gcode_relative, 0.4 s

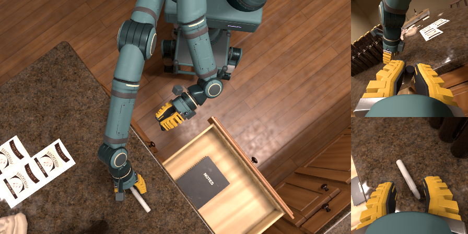R 854 -211 981, 62 27 -73, 40 -92 0, 47. L 608 -135 1037, 69 -72 -13, -62 -48 -62, 13. Camera 694 -85 1972, -11 -1 -99, -12 99 0

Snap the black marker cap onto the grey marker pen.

T1 G91 G1 X5.6 Y4.5 Z-6.8 A0.0 B-0.1 C-0.4 S45.7
T2 G91 G1 X-7.0 Y5.0 Z2.5 A0.8 B-1.2 C-1.1 S6.5
